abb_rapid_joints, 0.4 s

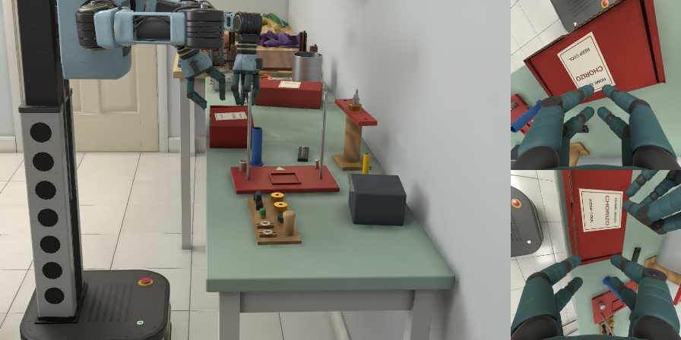R joints 95 28 -99 138 63 -92 111, 353 -50 140, 44 -1 -90, 90 -1 44, 39, tips 18 -28 131, 19 28 131, -19 28 131, -19 -28 131. L joints 74 31 -78 100 83 -86 -48, 451 42 110, -2 -20 -98, 43 88 -19, 10, tips 18 16 133, 19 -10 131, -19 -10 131, -19 10 131. Torso joints 655. Base. Camera 307 -1964 644, 8 93 -35, 100 -8 2
T_ROB_R: MoveAbsJ [94.5,28.4,-98.8,137.6,63.4,-92.3,111.1], vmax, fine, tool0;
T_ROB_R: g_MoveTo 39.4;
T_ROB_R: Set_thumb [18.3,-27.8,130.7];
T_ROB_R: Set_index [18.6,27.8,131.0];
T_ROB_R: Set_middle [-18.6,27.7,131.4];
T_ROB_R: Set_ring [-18.6,-28.0,131.1];
T_ROB_L: MoveAbsJ [74.3,31.1,-78.1,100.5,82.9,-85.9,-48.2], vmax, fine, tool0;
T_ROB_L: g_MoveTo 9.7;
T_ROB_L: Set_thumb [17.9,15.7,133.4];
T_ROB_L: Set_index [18.6,-10.2,130.6];
T_ROB_L: Set_middle [-18.6,-9.9,131.3];
T_ROB_L: Set_ring [-18.6,10.1,131.3];
Set_torso [655.0];
Set_base [0.0,0.0,0.0];

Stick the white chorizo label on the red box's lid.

T_ROB_R: MoveAbsJ [93.7,50.9,-89.5,126.1,93.1,-90.8,76.5], vmax, fine, tool0;
T_ROB_R: Set_index [18.6,28.0,130.9];
T_ROB_R: Set_middle [-18.6,27.6,131.2];
T_ROB_R: Set_ring [-18.6,-28.1,131.0];
T_ROB_L: MoveAbsJ [73.3,30.8,-80.2,111.6,78.2,-90.0,-13.1], vmax, fine, tool0;
T_ROB_L: g_MoveTo 4.0;
T_ROB_L: Set_thumb [18.7,10.5,132.0];
T_ROB_L: Set_index [18.6,-10.5,130.5];
T_ROB_L: Set_ring [-18.6,10.8,131.0];
Set_base [-0.1,-0.1,0.0];
